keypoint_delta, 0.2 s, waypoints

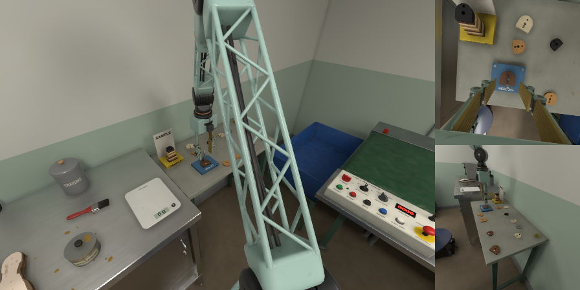R -71 674 826, 0 100 1, 75 0 66, 70. Camera 779, 0 60 80, 100 0 0

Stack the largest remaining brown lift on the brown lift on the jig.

R510466506500500498500500498
